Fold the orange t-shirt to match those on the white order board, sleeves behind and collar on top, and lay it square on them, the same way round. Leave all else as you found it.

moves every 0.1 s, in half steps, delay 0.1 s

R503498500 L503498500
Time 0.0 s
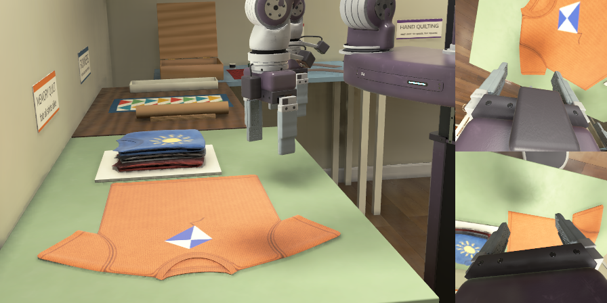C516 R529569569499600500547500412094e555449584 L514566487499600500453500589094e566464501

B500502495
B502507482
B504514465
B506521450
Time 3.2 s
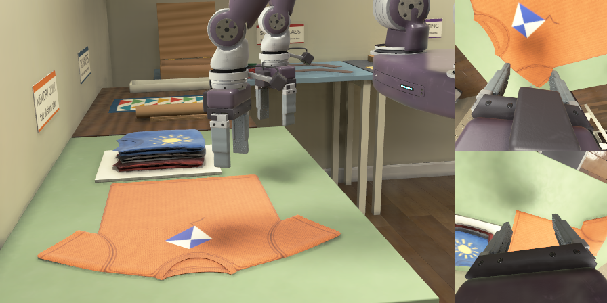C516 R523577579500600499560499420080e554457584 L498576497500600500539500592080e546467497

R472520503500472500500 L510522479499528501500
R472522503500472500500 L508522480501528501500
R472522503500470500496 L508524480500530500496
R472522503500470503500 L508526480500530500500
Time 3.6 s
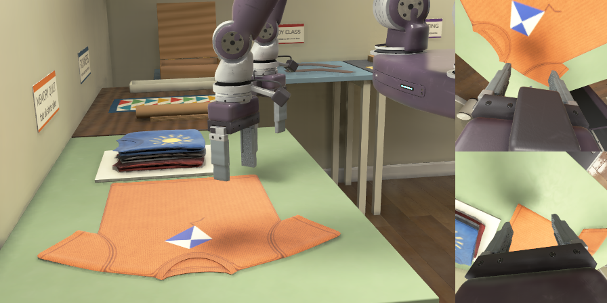C516 R517582580500600500575500434076e548462584 L500581493500600501558500582076e545469494

R472524503500470503500 L508526480500530500500
R473526502500470500500 L510526479500530500500
R473526502500470500496 L510526479500530500496
R472526503499472501500 L510528482500528500500
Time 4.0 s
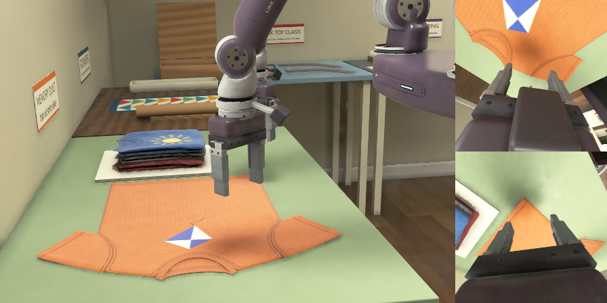C516 R511587580500600500587500450076e543468584 L501586489500600500572500569076e543473491

R472528503500472503497 L508530480499528501497
R472528503501470501500 L508532480499530501500
R472530503500470500500 L510532479500530500500
R472530503499470501500 L510532479500530500500
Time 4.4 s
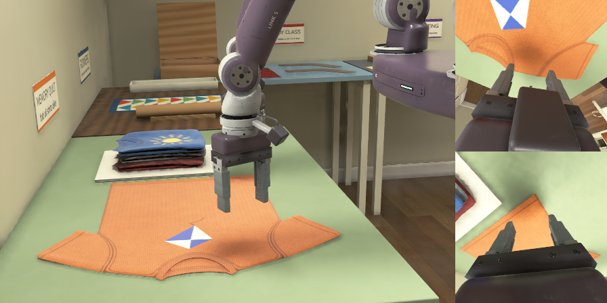C516 R505593581500600500595500470069e538474584 L502593485500600500585500552069e541477489

R472530503499472501496 L508532480501528501496
R475528503500474503500 L508530483501526501500
R477528503501474501500 L508530483500526500500
R480526503501478501500 L507526484499524501500
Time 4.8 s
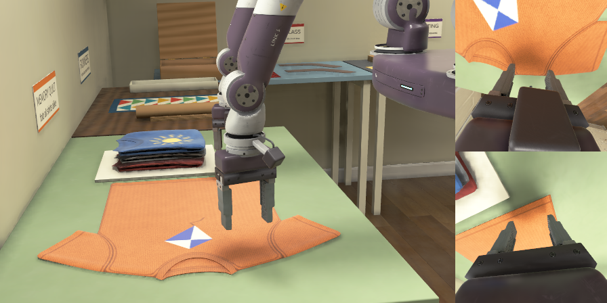C516 R498601582500600500600500492065e533482584 L504601481500600501595499531065e539482485

R482522502499480501500 L507524487499520501500
R484518502499484501500 L507520490500516500500
R487516501500486500497 L506516491500514500497
R490514501501488501500 L506514491500512500500
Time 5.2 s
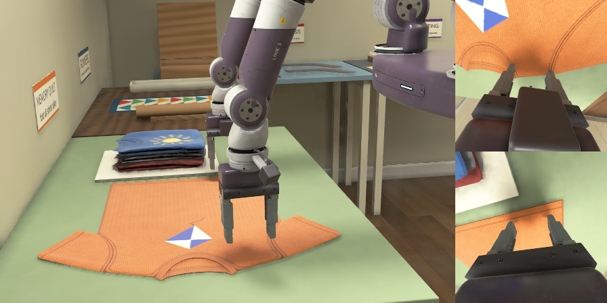C516 R494606582501600500600499506065e530488585 L505606478500600500599499517065e538487483

R492510500500490503500 L504510493499508501500
L503504497499504501500
L503500500
R501498501500500500500
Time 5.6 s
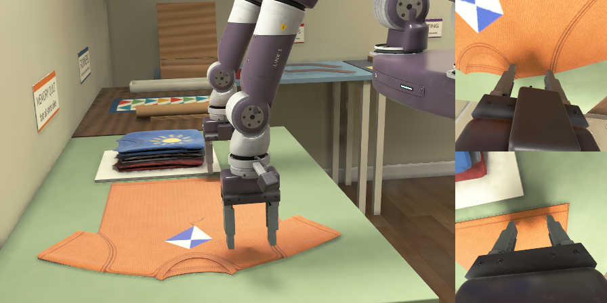C516 R493608582500600500599500512062e529491584 L505608477500600500599500512062e538489482

hold
hold
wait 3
R503496500 L503496500
hold
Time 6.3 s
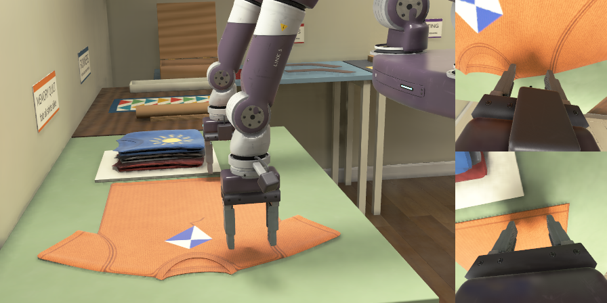C516 R493608582500600500599500512062e529491585 L505608477500600500599500512062e537489482

hold
R503498500
hold
R503500500
R501506501 L501504501
R501514501 L501510501
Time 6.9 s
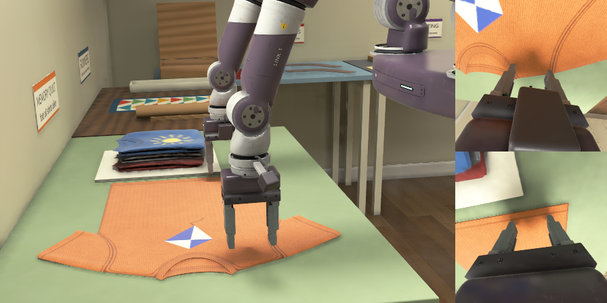C516 R493608582500600500599500512062e529490584 L505608477500600500599500512062e538488482

R503520503 L501512501
R503522503 L501510499
R503520503 L503508500
R501518501 L501506501501502501500
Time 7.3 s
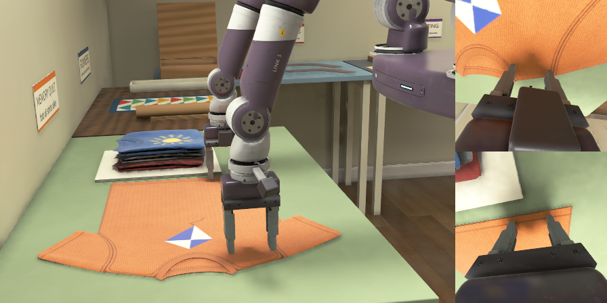C516 R493612583500600500599500512062e528494585 L505610477500600500599500512062e537491482

R501512501 L501502501
R501508501
hold
R503504500 L500502500
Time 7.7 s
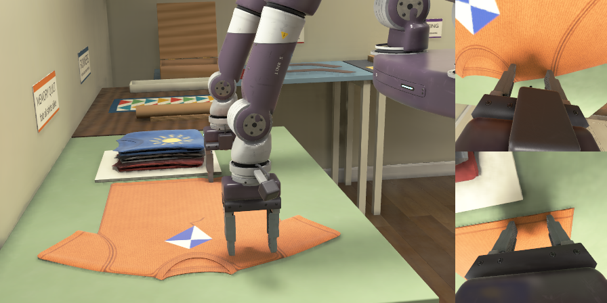C516 R493614583499600500599501512062e527496585 L505611477499600500599501511062e537491482

hold
L501502501
hold
L501500501
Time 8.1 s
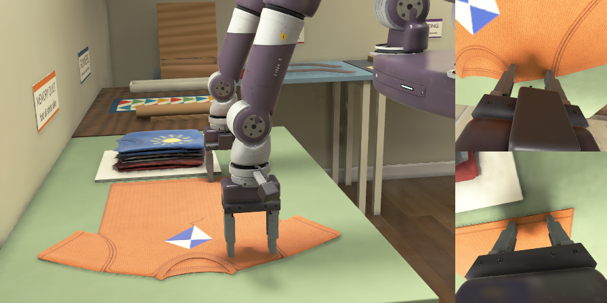C516 R493614583500600500599500512062e528496585 L505612477500600500599500511062e537492482

R504502501 L500500500
L501502501
R503504500
L501500501
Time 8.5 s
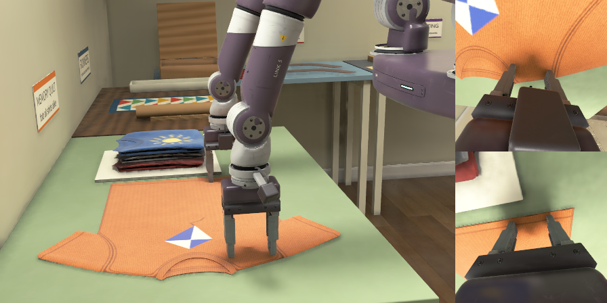C516 R493614583500600500599500512062e528496585 L505612477500600500599500511062e536492482

hold
hold
hold
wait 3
R504504501499500499493
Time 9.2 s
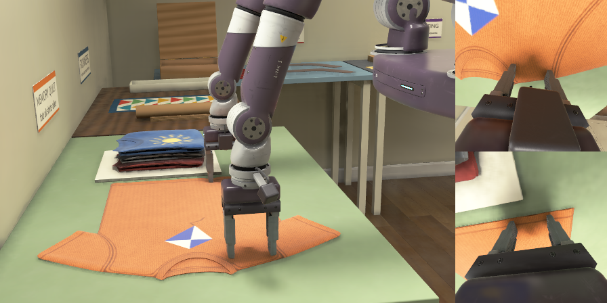C516 R493614583500600500599500512062e528496585 L505612477500600500599500511062e536493482

hold
R504504501
hold
R504504501500500500495
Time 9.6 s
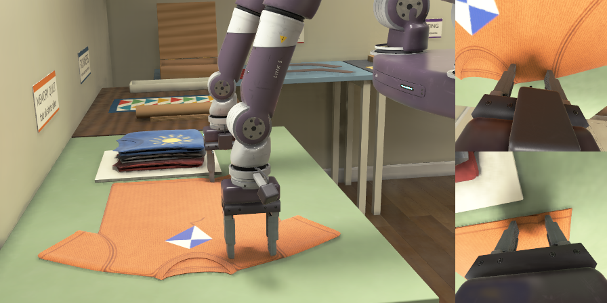C516 R493614583500600500599500512055e527496585 L505612477500600500599500511062e536493482

hold
hold
hold
R504504501500500497495
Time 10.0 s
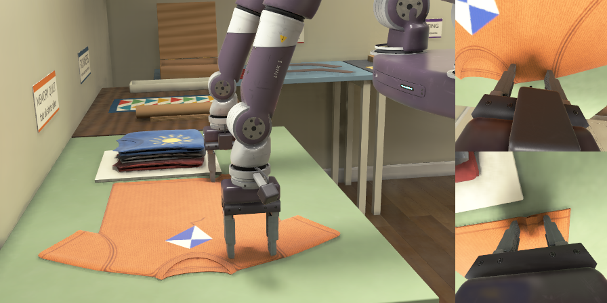C516 R492614583499600500599501512050e528496585 L505612477500600500599500511062e536493482

hold
R504506501500500500500
hold
R504504501500500500494
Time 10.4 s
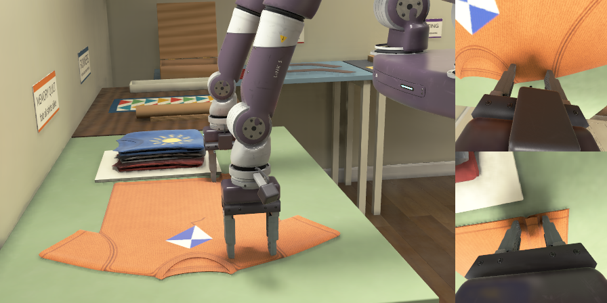C516 R492614583499600500599501512046e527496585 L505612477500600500599500511062e536493482

hold
hold
hold
R504504501499500499495
hold
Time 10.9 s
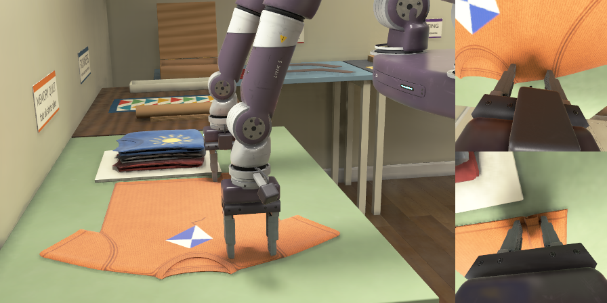C516 R492614583499600500599501512040e528496585 L505612477500600500599500511062e536493482

hold
R504504501501500499500
R504504501501500499495
hold
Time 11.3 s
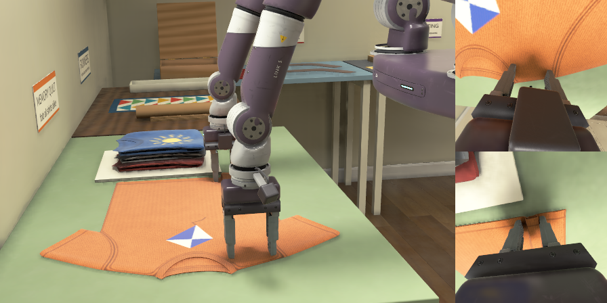C516 R492614583500600500599500512035e527496585 L505612477500600500599500511062e536493482

hold
hold
R506504500500500500494
hold
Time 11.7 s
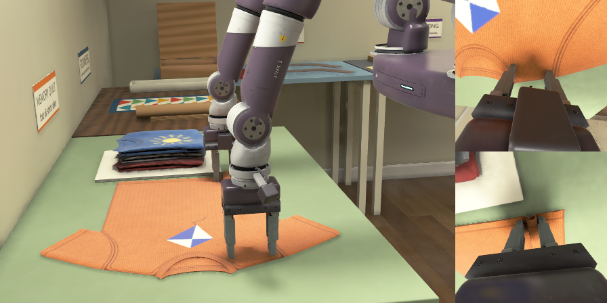C516 R492614583500600500599500512025e527496585 L505612477500600500599500511062e536493482

hold
hold
R504506501499500499495
hold
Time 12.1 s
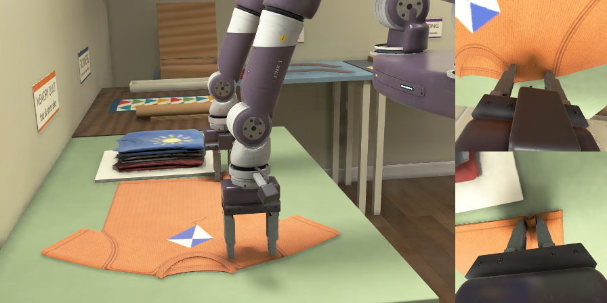C516 R492614583499600500599501512025e528496585 L505612477500600500599500511062e536493482

R504504501
hold
R504504501500500500494
hold
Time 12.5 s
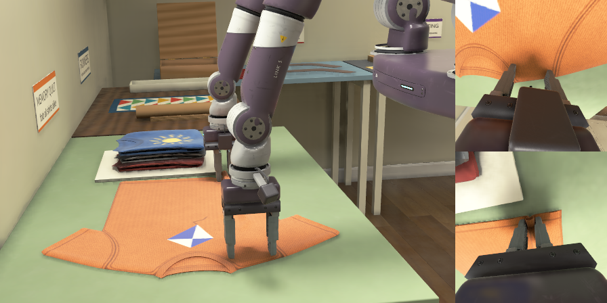C516 R492614583500600500599500512014e527496585 L505612477500600500599500511062e536493482

hold
hold
R506506500501500499495
hold
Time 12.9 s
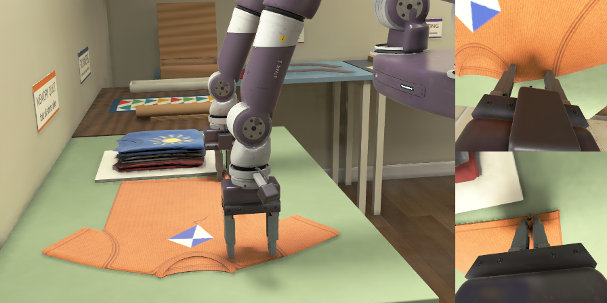C516 R492614583499600500599501512014e527496585 L505612477500600500599500511062e536493482

R504504501
R504504501499500499500
R504504501499500499497
R504504501500500500504
